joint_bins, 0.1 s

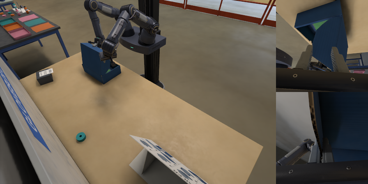R joints -10 62 -12 116 139 99 -109, 530 -10 1060, 70 65 30, 38 2 -92, 2. L joints -4 55 -41 53 43 99 42, 570 236 1054, -20 -59 -78, 93 -37 5, 38. Torso joints 586. Base. Camera 1057 1123 1675, -46 -54 -70, -72 69 -6

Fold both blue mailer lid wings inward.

127 124 129 131 130 123 132 50 128 128 128 128 128 128 128 88 128 128 128 128
